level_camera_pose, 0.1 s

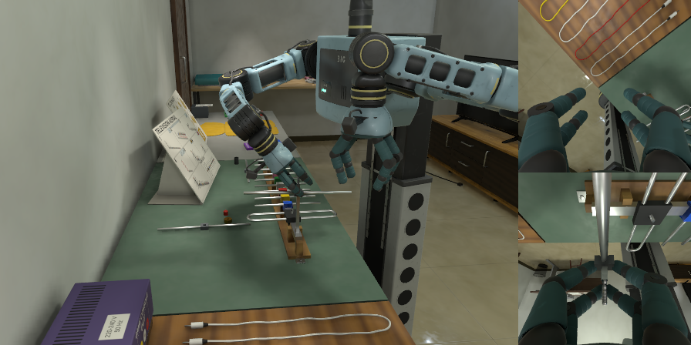R 107 388 1013, 64 76 6, -10 0 100, 17, tips 18 -17 130, 19 16 131, -19 5 127, -19 -5 127. L 189 266 734, 2 100 0, -82 1 57, 50, tips 19 33 131, 19 -33 131, -19 -33 131, -19 33 131. Base. Camera 579, 0 33 94, 100 1 0
R527597503564576506490500600017t500500500i500500500m500500500r500500500 L547566433502600500418501557050t500500500i500500500m500500500r500500500 B500500500

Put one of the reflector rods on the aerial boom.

R527607503564576507491499600002t500525488i500463478m500477484r500522485 L547566433502600500418502557050t500501500
